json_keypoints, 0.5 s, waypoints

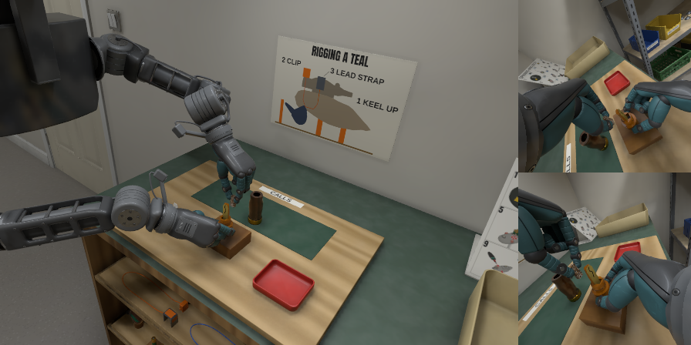R 636 92 70, -1 82 -58, 100 1 0, 14, tips 15 27 124, 15 67 125, 6 45 62, -10 43 56. L 637 126 140, 2 0 -100, -100 3 -2, 2, tips 15 -33 124, 16 -55 125, 6 -45 63, -11 -43 55. Camera 1061 -398 614, -48 71 -51, 80 60 7
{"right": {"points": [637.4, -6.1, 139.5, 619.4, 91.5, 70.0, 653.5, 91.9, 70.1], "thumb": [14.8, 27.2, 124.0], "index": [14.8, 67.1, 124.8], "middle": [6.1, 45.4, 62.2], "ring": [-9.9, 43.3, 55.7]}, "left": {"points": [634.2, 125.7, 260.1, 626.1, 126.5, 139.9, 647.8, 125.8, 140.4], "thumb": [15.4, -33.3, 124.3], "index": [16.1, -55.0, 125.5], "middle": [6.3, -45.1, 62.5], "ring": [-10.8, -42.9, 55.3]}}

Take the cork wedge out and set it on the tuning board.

{"right": {"points": [636.4, -6.9, 133.9, 625.1, 90.2, 63.5, 645.1, 90.4, 63.4], "thumb": [14.3, 60.3, 110.1], "index": [20.7, 35.8, 112.0], "middle": [6.2, 44.5, 63.1], "ring": [-9.9, 43.3, 55.8]}, "left": {"points": [633.1, 124.2, 200.9, 625.9, 124.9, 80.7, 645.9, 124.3, 81.1], "thumb": [17.0, -43.5, 120.9], "index": [17.6, -45.0, 121.8], "middle": [6.2, -44.8, 63.2], "ring": [-10.8, -43.0, 55.2]}}
